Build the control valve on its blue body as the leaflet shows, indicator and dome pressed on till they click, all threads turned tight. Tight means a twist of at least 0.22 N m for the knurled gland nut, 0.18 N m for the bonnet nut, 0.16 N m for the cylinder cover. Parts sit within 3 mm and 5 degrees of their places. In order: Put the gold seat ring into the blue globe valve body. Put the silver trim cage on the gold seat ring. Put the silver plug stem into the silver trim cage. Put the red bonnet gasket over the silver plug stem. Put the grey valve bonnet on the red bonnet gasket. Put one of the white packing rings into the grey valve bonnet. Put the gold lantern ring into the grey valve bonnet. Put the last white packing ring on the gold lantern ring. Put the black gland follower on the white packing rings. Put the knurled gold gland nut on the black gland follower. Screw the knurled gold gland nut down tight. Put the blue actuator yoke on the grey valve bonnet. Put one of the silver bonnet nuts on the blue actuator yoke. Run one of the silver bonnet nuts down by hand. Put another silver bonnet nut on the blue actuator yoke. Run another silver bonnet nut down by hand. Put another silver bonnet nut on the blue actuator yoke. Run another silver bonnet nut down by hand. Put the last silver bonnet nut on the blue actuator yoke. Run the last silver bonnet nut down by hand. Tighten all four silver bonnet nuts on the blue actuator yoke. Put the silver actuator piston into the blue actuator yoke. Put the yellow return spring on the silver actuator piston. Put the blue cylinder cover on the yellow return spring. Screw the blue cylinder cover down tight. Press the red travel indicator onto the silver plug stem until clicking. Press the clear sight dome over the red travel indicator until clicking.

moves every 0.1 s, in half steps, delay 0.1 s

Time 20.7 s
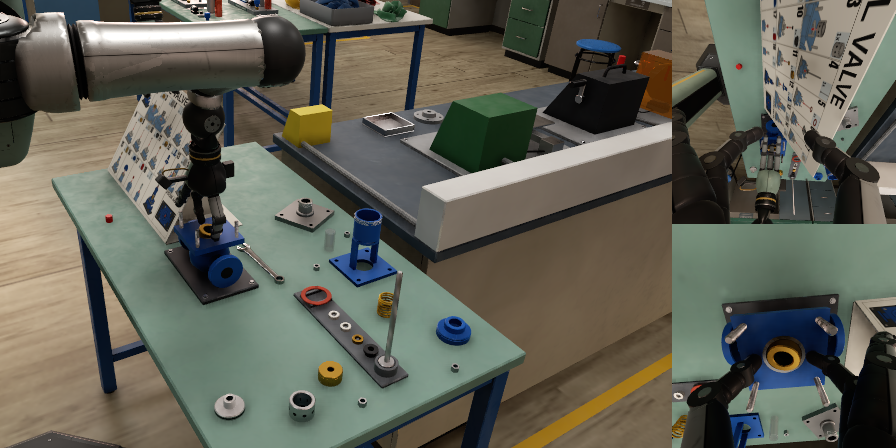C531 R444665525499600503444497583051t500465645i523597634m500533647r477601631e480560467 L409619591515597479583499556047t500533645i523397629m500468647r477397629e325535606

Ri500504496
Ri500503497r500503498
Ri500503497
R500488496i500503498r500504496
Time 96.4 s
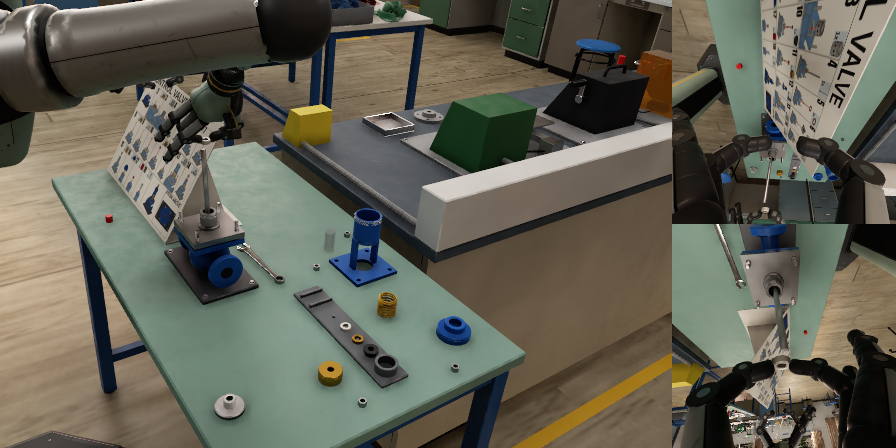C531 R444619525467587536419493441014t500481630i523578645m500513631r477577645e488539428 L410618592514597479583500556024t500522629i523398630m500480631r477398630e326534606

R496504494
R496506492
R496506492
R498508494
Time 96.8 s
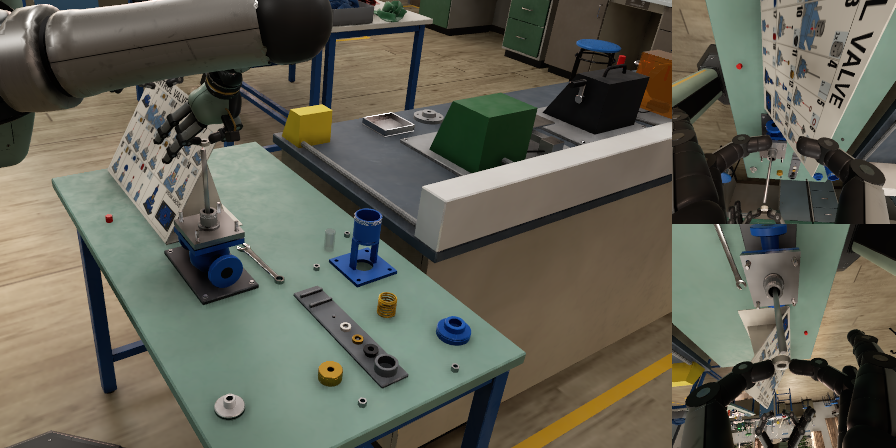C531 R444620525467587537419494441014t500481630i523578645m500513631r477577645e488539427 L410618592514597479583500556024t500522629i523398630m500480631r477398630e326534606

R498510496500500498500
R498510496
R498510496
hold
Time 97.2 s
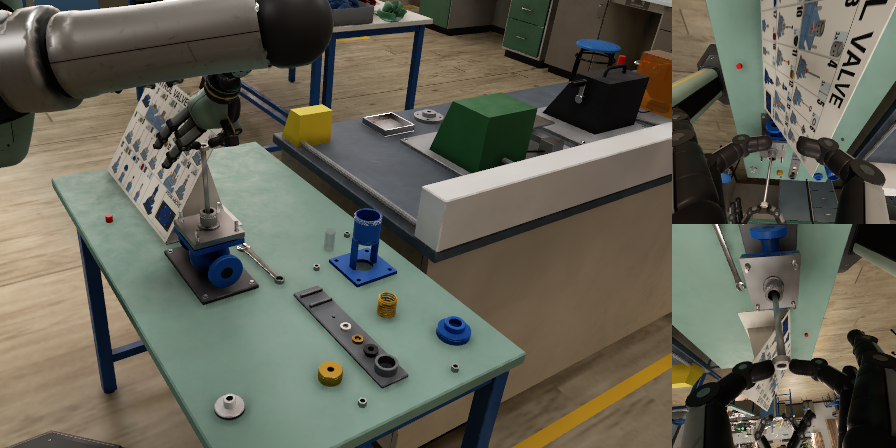C531 R444623524468587537419495441014t500481630i523578645m500513631r477577645e489540427 L410618592514597479583500556024t500522629i523398630m500480631r477398630e326534606

R500502498
hold
hold
hold
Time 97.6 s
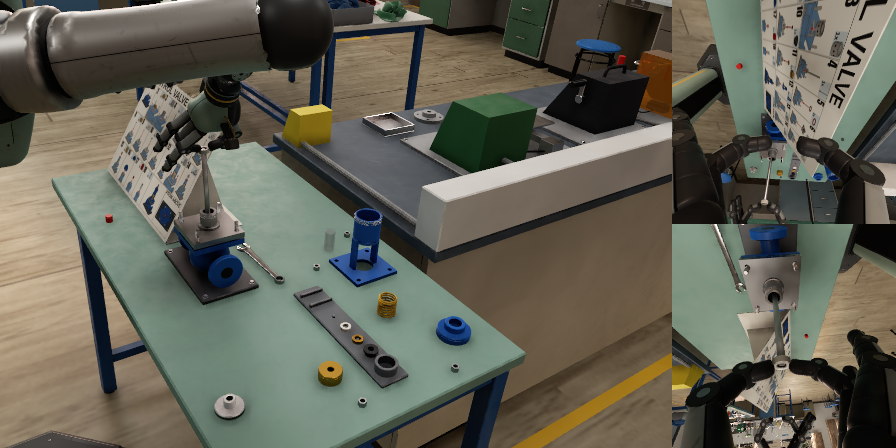C531 R444624524468587536419495441014t500481630i523578645m500513631r477577645e489541427 L410618592514597479583500556024t500522629i523398630m500480631r477398630e326534606

R502522500
R504548502
R504562502e503530520
R504568502
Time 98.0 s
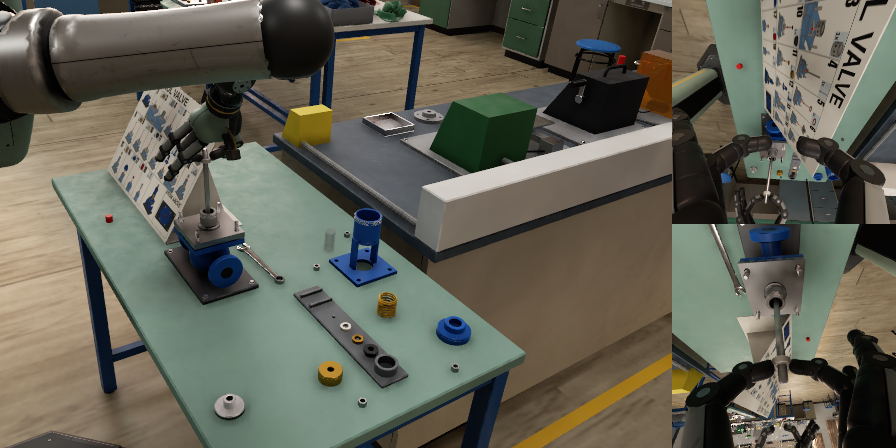C531 R444631525468587536419495441014t500481630i523578645m500513631r477577645e489544429 L410618592514597479583500556024t500522629i523398630m500480631r477398630e326534606

R500574500
R500578498
R500568496500500500500
R498552496
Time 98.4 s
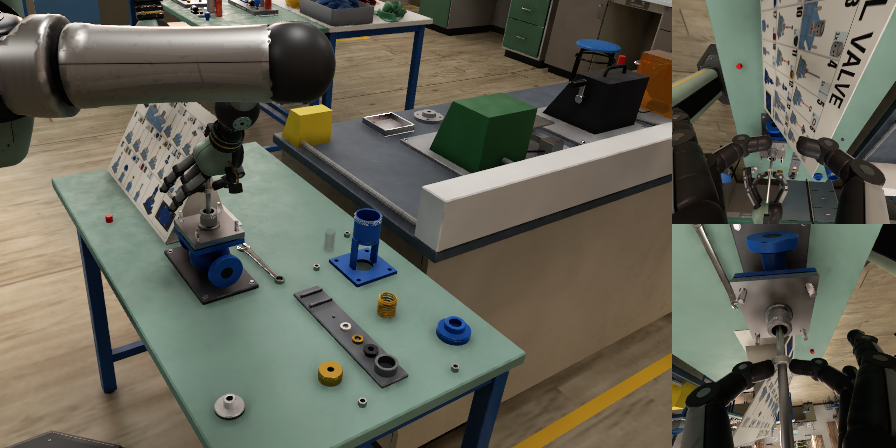C531 R445647526468587536419494441014t500481630i523578645m500513631r477577645e490553432 L410618592514597479583500556024t500522629i523398630m500480631r477398630e326534606

R498532496
R500514498
R500504498
hold
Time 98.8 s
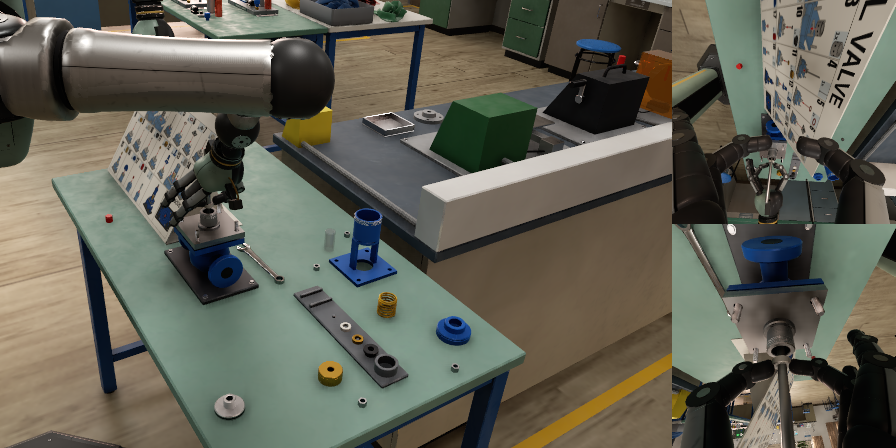C531 R445653526468587536419494441014t500481630i523578645m500513631r477577645e490558434 L410618592514597479583500556024t500522629i523398630m500480631r477398630e326534606

hold
R500498498
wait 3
R500500498
R500504496
R498508496
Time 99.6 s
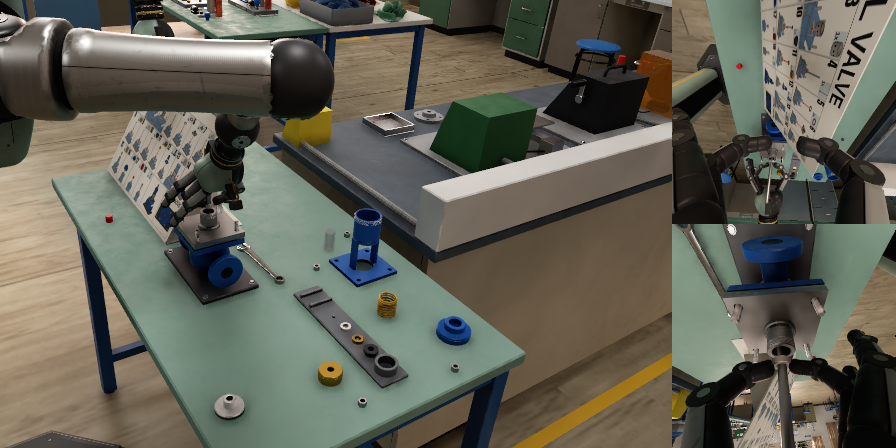C531 R445654526468587536419495441014t500481630i523578645m500513631r477577645e490558434 L410618592514597479583500556024t500522629i523398630m500480631r477398630e326534606

R498508496
R498508496e500498506
R500510498e502500506
R500506498502500498500 Le506492498
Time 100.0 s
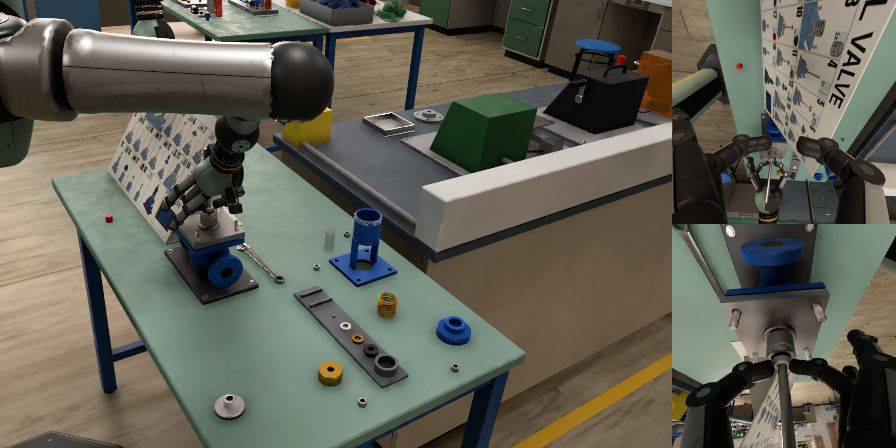C531 R445656525468587536419495441014t500481630i523578645m500513631r477577645e490559434 L410618592514597479583500556024t500522629i523398630m500480631r477398630e326534606

hold
R498498498500500500500m500491495 Le504504502
hold
hold
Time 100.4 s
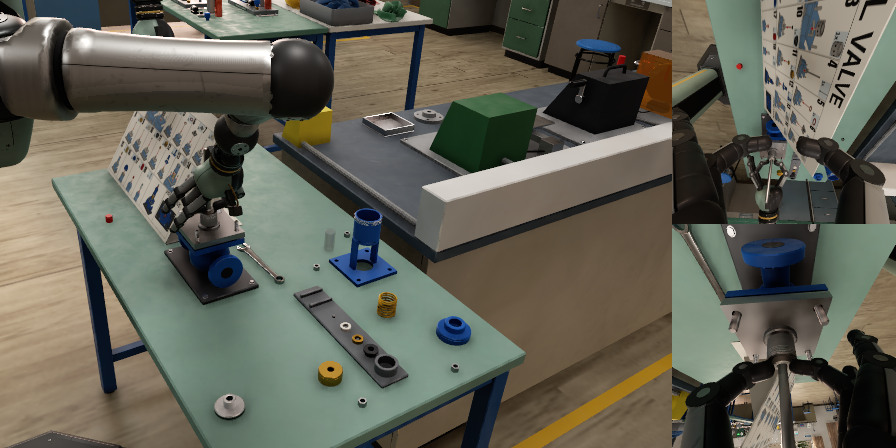C531 R445656525468587537419496441014t500481629i523578645m500513631r477577645e490559434 L410618592514597479583500556024t500522629i523398630m500480631r477398630e326534606

hold
hold
hold
Rt500502499m500495498
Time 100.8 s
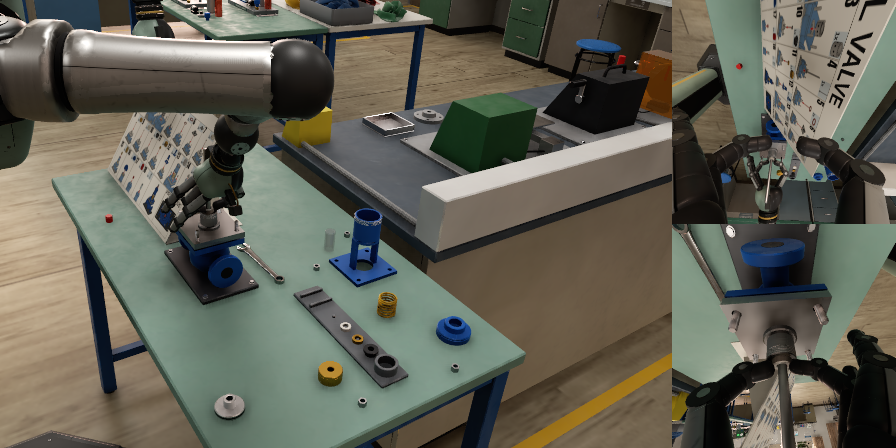C531 R445656525468587537419495441014t500481629i523578645m500513631r477577645e490559434 L410618592514597479583500556024t500522629i523398630m500480631r477398630e326535606

Rt500500499m500500501
Rt500499500m500501500
hold
Rt500498500m500502499
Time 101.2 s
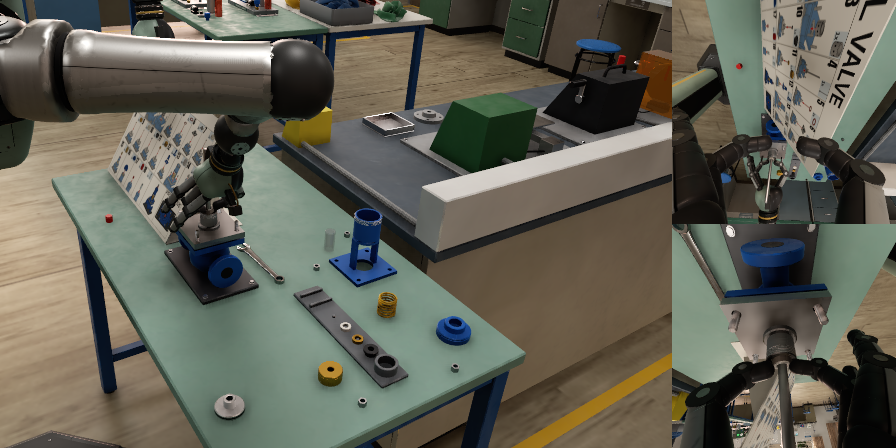C531 R445656525468587537419495441015t500481629i523578645m500513632r477577645e490559434 L410618592514597479583500556024t500522629i523398630m500480631r477398630e326535606

Rt500498500i500502499m500502500r500502499
Rt500495500i500503499m500506500r500503499
Rt500493500i500513493m500509500r500514493
Rt500494500i500514492r500517491
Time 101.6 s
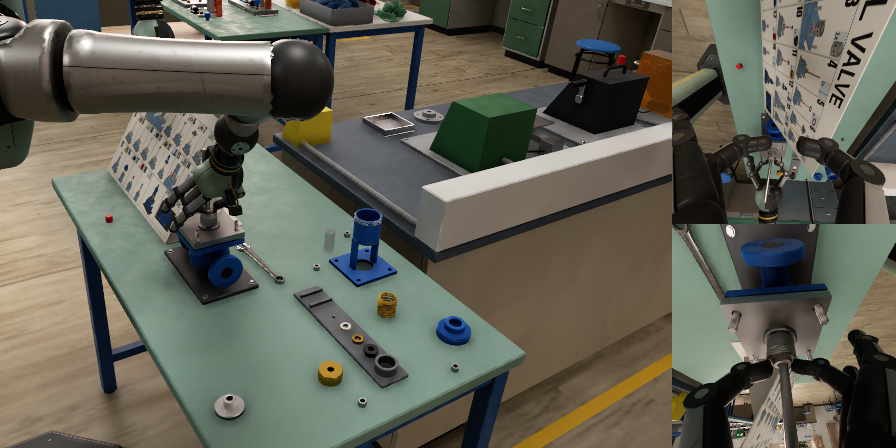C531 R445656525468587537419495441019t500479629i523579645m500516631r477579644e490559434 L410618592514597479583500556024t500522629i523398630m500480631r477398630e326535606

Ri500514492m500505499r500516490
Rt500499500i500512491r500511492
Rt500501500i500510492
Rt500502500i500507494r500508493
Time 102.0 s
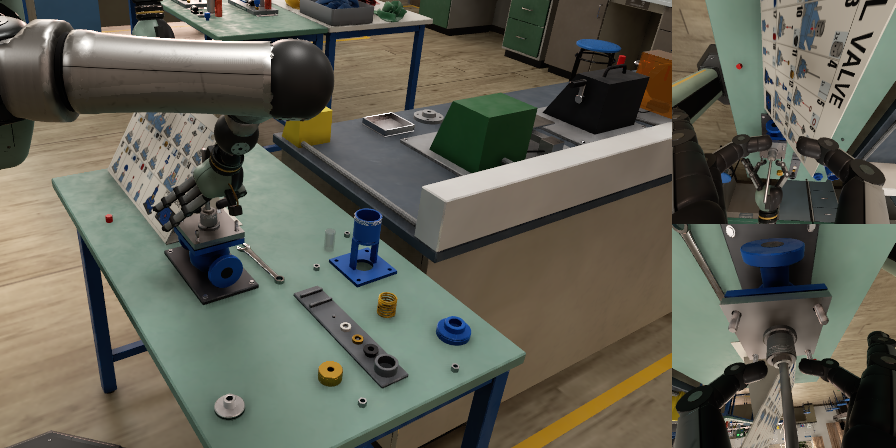C531 R445656525468587537419495441032t500474629i523595636m500523631r477596635e490559434 L410618592514597479583500556024t500522629i523398630m500480631r477398630e326535606

Ri500505496
Rr500504496
Ri500501499r500503497
Rr500503497
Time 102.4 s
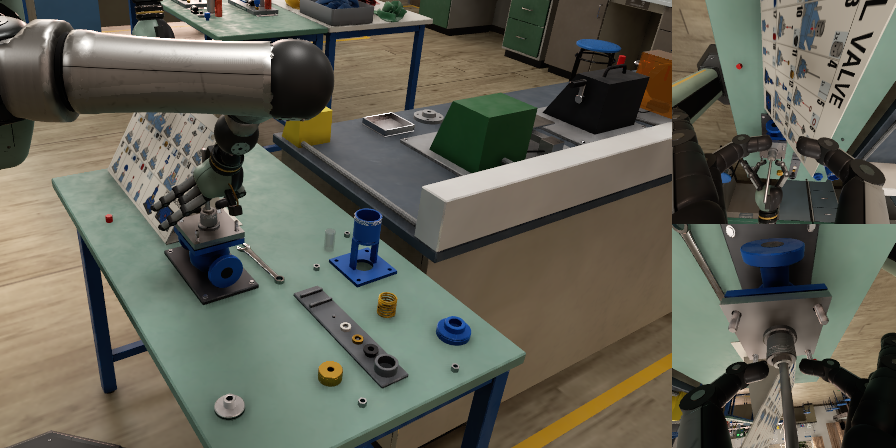C531 R445656525468587537419495441030t500475629i523602629m500523631r477600632e490559434 L410618592514597479583500556024t500522629i523398630m500480631r477398630e326535606

R507490486
R522476465
R535468448
R543472438500502502500
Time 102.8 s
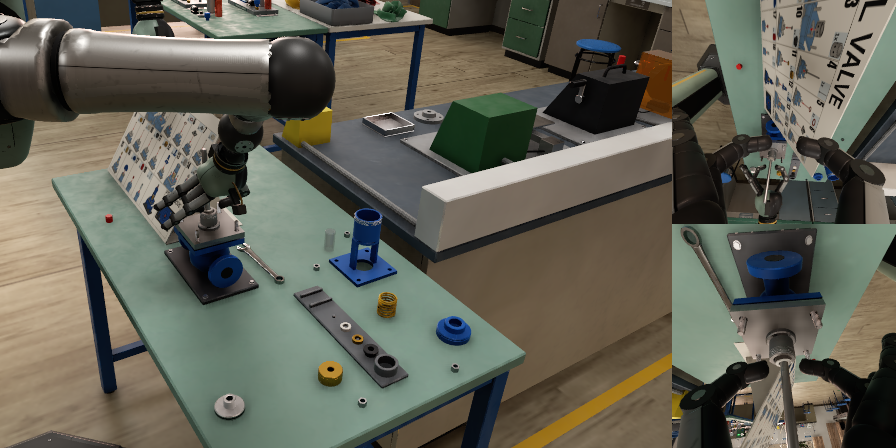C531 R448653521468587537419495441030t500475629i523602629m500523631r477600631e490557430 L410618592514597479583500556024t500522629i523398630m500480631r477398630e326535606

R553486434500506502500
R565502435500510500500
R577516440500512500500e491502432
R581528444500514502500e491506443
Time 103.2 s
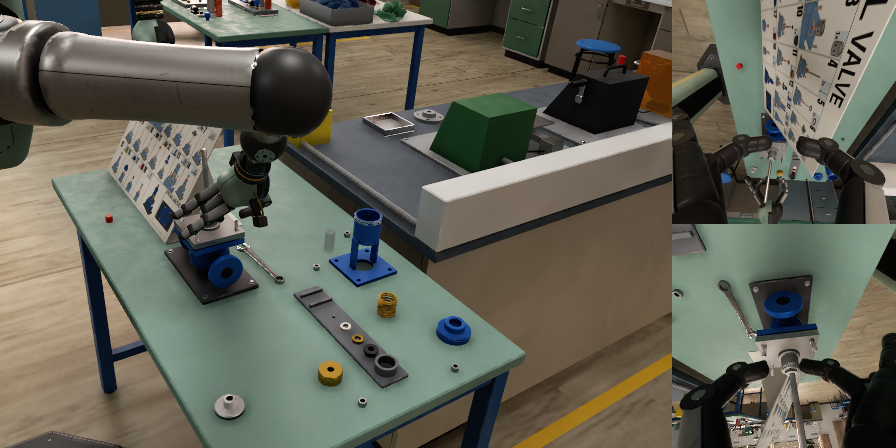C531 R461651507470587539416495446030t500475629i523602629m500523631r477600631e490555413 L410618591514597479583500556024t500522629i523398630m500480631r477398630e326535606

R580534450500514502500
R580542452500514502500
R580546454500514500500
R580546458500514500500
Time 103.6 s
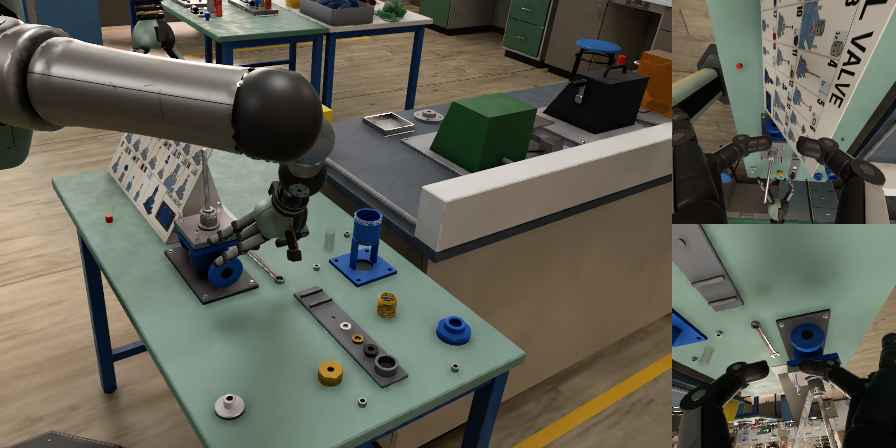C531 R480660497473587542411494455030t500475629i523602629m500523631r477600631e487558402 L410618591514597479583500556024t500522629i523398630m500480631r477398630e326535606

R580546458500514502500
R578548458500514500500
R578548458500514500500e504518508
R578548456500516500500
